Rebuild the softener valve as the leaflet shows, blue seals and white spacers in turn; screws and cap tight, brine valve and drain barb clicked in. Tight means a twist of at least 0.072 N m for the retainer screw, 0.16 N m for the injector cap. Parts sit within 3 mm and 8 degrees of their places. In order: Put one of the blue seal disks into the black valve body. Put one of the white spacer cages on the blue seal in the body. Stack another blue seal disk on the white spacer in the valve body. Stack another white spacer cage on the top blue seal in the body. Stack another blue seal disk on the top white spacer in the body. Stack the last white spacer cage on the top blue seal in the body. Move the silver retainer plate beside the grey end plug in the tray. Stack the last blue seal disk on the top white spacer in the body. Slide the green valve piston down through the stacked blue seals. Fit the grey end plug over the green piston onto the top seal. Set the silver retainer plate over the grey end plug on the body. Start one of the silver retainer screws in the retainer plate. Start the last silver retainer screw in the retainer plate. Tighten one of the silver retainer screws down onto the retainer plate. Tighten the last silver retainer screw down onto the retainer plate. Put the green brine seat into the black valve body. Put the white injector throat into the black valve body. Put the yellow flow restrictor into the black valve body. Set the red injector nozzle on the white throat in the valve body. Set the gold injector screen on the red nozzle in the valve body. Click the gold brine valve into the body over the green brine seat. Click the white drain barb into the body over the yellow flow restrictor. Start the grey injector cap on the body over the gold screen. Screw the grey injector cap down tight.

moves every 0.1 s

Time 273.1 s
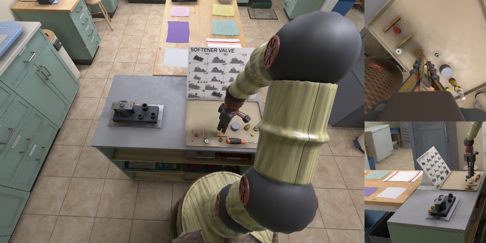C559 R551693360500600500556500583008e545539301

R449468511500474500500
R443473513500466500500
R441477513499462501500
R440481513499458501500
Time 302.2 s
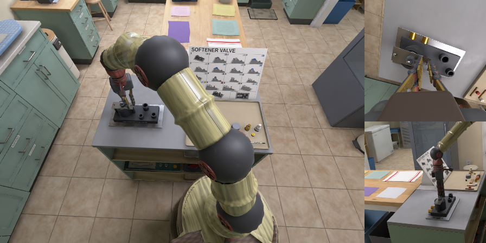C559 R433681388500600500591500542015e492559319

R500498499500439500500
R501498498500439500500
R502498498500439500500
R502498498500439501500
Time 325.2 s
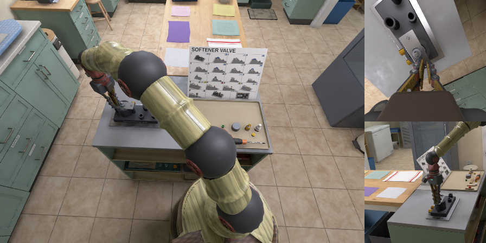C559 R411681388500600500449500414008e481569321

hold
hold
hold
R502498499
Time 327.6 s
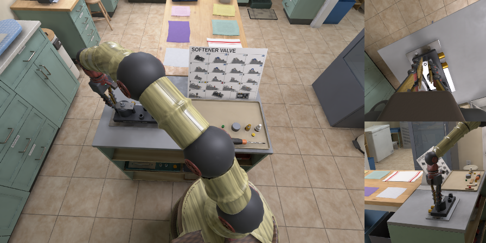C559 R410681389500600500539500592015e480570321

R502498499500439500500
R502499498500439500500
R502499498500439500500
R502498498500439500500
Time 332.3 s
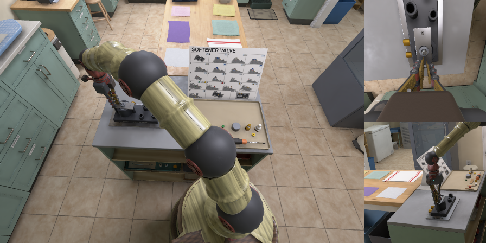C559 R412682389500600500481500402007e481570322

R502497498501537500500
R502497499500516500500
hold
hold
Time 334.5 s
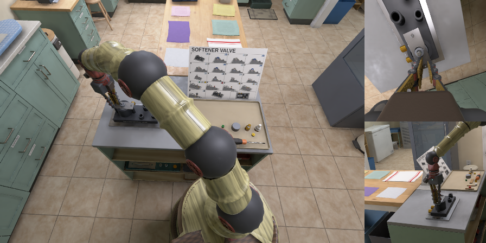C559 R412681388500600500462500407014e481569321

R499497501500440500500
R499498500500439500500
R500498500499439501500
R501498500499439501500
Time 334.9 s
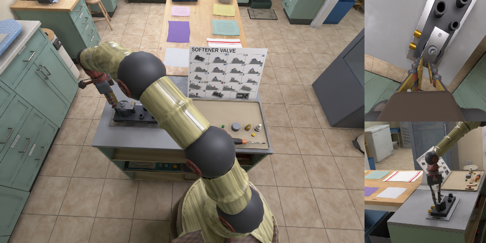C559 R410681389500600500542500409014e480570321

R501498500500439500500
R501498500500439500500
R500498499500439500500
R500498499500440501500
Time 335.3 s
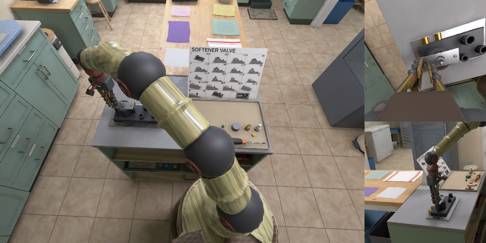C559 R410681389500600500598500482014e480570322

R500498499500439501500
R501498499500439500500
R501498499500439500500
R501498498500439500500
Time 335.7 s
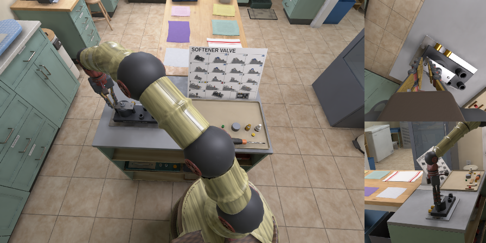C559 R410681389500600500579500562014e480570322

R501498498500439500500
R501498498500440500500
R501498498500440500500
R502498498500439500500
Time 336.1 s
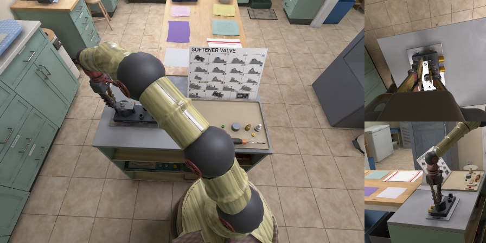C559 R410681389500600500507500600014e480570321

R502498498500439500500
R502498498500439500500
R502498499499439501500
R502498498499439501500
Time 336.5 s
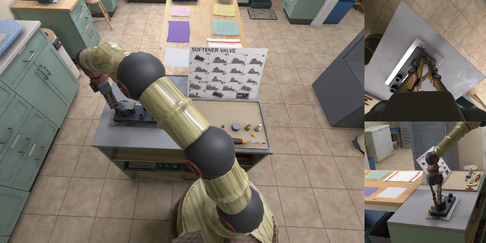C559 R410681388500600500429500571014e480570321

R503498498500439500500
R503498496501439500500
R503499496500440500500
R503499497500454500500
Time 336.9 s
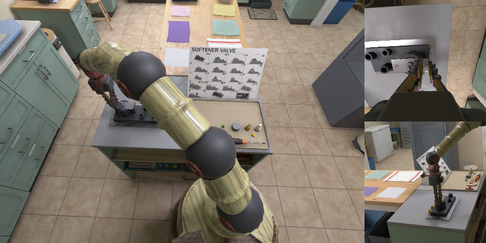C559 R410681387500600500400500494014e480569321

R503499499500477500500
R502498499500494501500
R502498499
hold
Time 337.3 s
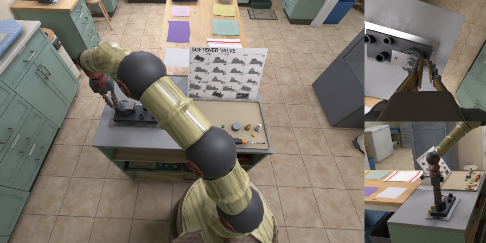C559 R411681387500600500403500474014e480569320

R502498499500500500493
hold
R501498499
hold
hold
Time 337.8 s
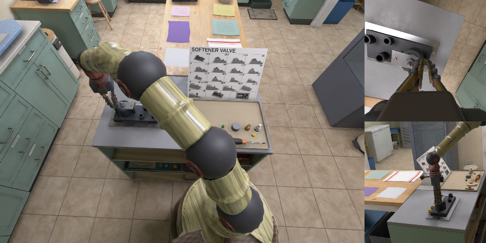C559 R411681387500600500403500474010e480569320

hold
hold
hold
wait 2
R500497499500523500500
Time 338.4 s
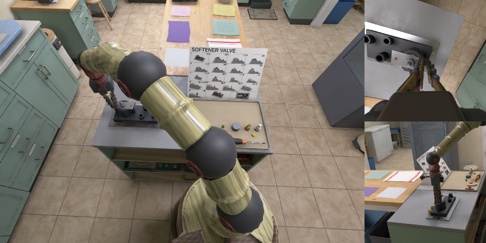C559 R411682387500600500404500474008e481569320

R499497500500547500500
R498497500500560500500
R498497501500561500500
R499497501500561500500
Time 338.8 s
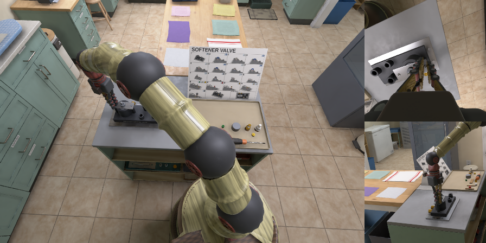C559 R410681387500600500406500534008e480570321

R499497502501561500500
R499497502501561500500
R500497503500561500500
R501497503500561500500
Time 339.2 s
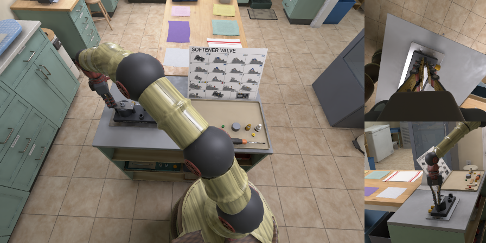C559 R409682388500600500474500597008e479571321

R501497503500561500500
R502497503501561500500
R503497503501560500500
R503497503501560500500
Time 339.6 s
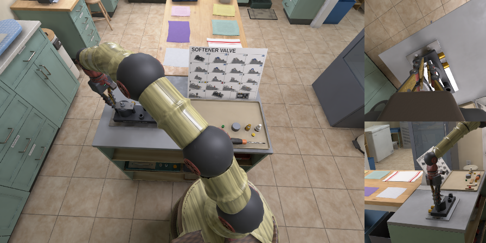C559 R409682390500600500555500584008e479572322

R504497502500561500500
R504497502500561500500
R505497501501561500500
R505497500501561500500
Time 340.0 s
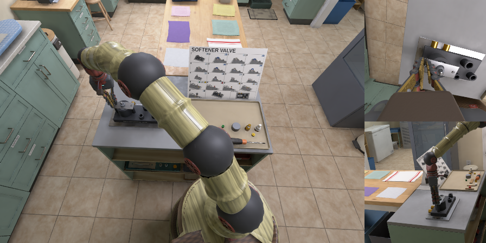C559 R410682390500600500599500514008e480571323

R505497499501561500500
R504497499500561500500
R504497498500560499500
R504497498500560500500
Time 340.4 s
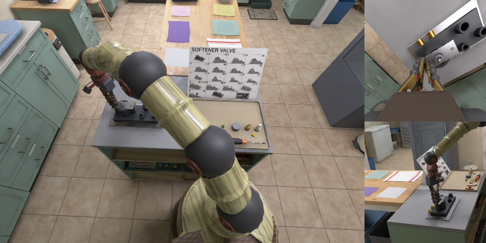C559 R411682390500600500576500436008e480571322

R503497497501561500500
R503497497501561500500
R502497497500561500500
R501497497500561500500
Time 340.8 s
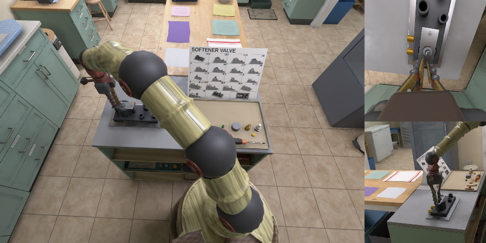C559 R412682389500600500503500400008e481570322

R501497497500557500500
R501497498501537500500
R501497499501516500500
hold
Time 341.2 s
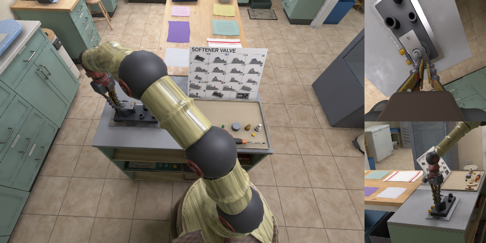C559 R412682388500600500450500413008e481569321

R502497500500500500500
hold
R502498499500500500500
hold
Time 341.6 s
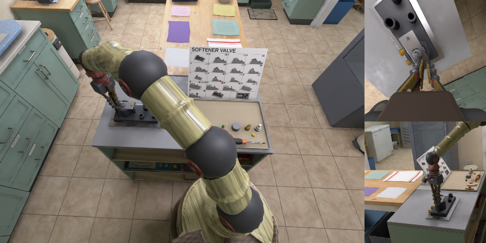C559 R412682388500600500449500414008e481569321

hold
hold
R502498499500500500500
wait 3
R502498499500500500506
R502497500500499500500
R502496500
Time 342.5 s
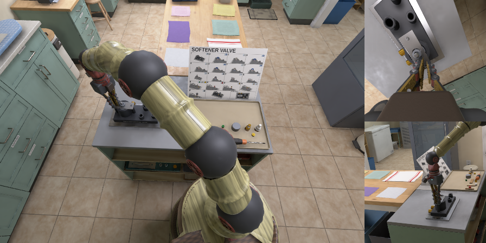C559 R412682388500600499450499414008e481569321

R502496500501499500500
hold
hold
R500499499500494500500
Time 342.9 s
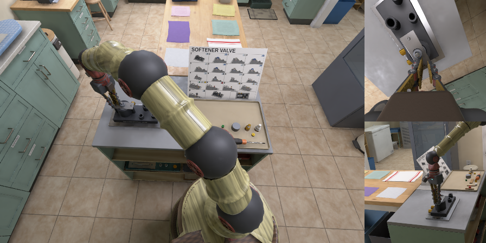C559 R412681388500600500450500413014e481569321

R500498501500474500500
R500497502500453500500
R499497502500442500500
R499498501500439500500
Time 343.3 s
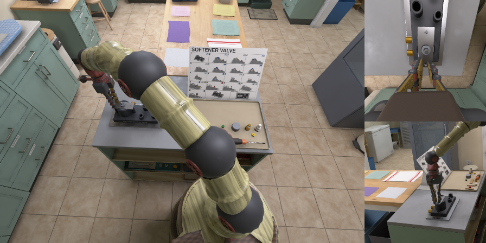C559 R411681389500600500501500400014e481570321

R499498500500439500500
R500498500499439500500
R501498499499439500500
R501498500500439501500
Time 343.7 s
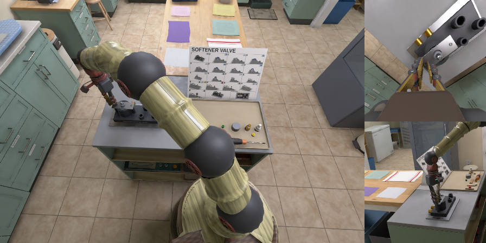C559 R410681389501600500576499435014e480570322

R501497499500439501500
R501497499500440500500
R500498499500440500500
R500499499500439500500
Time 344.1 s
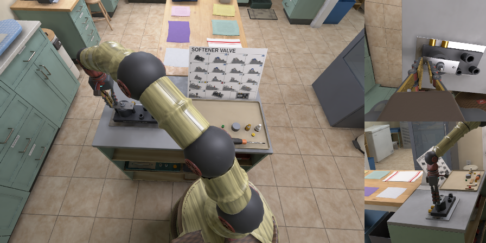C559 R410681389500600500597500523014e480570322

R501498499500439500500
R501498498500439500500
R501498498499439500500
R501498498499439500500
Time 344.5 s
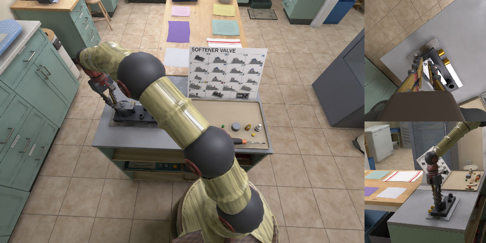C559 R410681389500600500546500589014e480570322

R501498499500439501500
R501498499500439501500
R502498498500439500500
R502498498500440500500
